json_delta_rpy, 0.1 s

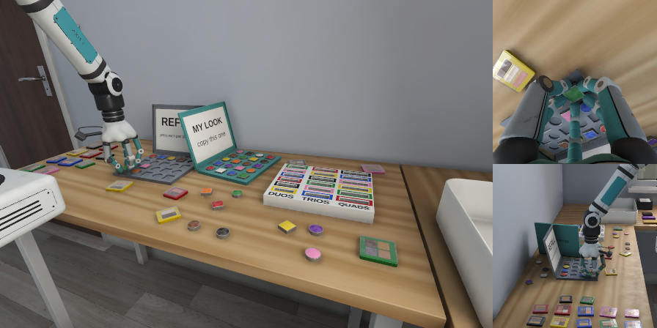R 469 55 26, 0 0 -100, 100 -6 0, 29, tips 0 -23 147, 20 -7 146, 13 18 146, -13 18 146, -21 -7 146. Base. Camera -115 -586 333, 86 33 -38, 34 -94 -4

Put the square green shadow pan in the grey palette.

{"arm": {"grip": 0.19, "thumb": {"thumb_x": 0.0, "thumb_y": -1.3, "thumb_z": 1.2}}}
